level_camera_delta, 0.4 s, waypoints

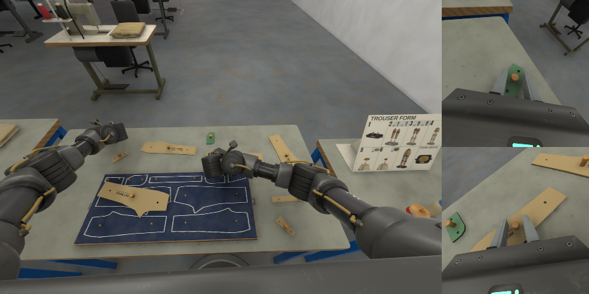R 64 633 463, 44 59 67, 83 0 -55, 31. L -580 634 585, -69 56 45, 55 0 84, 31. Base. Camera 660, 0 78 63, 100 0 0

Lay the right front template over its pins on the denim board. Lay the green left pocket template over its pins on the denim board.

R500500500500500500469 L500501500500499500469 B500500500
